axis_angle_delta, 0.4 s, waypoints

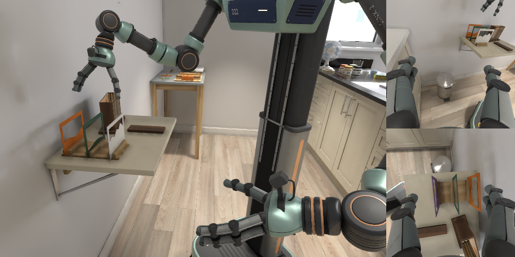R 577 -214 246, 28 23 -93, 83 -54 12, 126, tips 0 -74 146, 12 73 147, -12 73 147. L 427 363 146, 62 -74 -25, -75 -65 5, 126, tips 0 75 145, 12 -74 147, -12 -74 147. Base. Camera 641 666 469, -41 -82 -40, -90 44 3

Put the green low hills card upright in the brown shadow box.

right position: 1.4 -2.2 -4.3; rotation: 0.95 0.17 0.26 6.7; gripper: 9.7; thumb: 0.0 1.6 -0.1; index: 0.0 -1.9 -0.1; middle: 0.0 -1.9 -0.1
left position: 0.0 0.0 0.0; rotation: 0.94 -0.35 0.02 0.1
base: 0.0 0.0 0.0
